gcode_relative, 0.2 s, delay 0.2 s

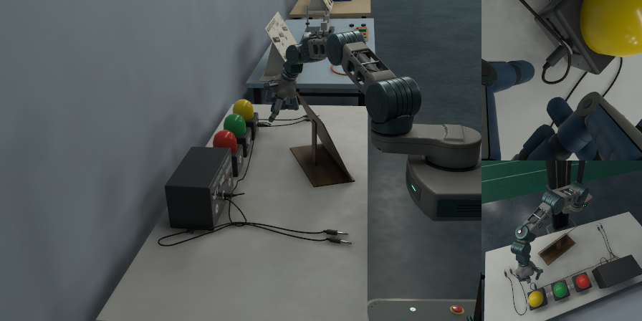R 571 -559 98, 39 -24 -89, -5 -97 24, 25, tips 0 -52 157, -24 0 99, 0 -7 143, -21 0 125. Base. Camera 484 1364 833, 10 -89 -44, -99 -9 -6

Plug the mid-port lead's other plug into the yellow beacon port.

G91 G1 X3.5 Y2.9 Z-0.3 A0.0 B0.0 C0.5 S25.3
M100 (base) 0.0 0.0 -0.5
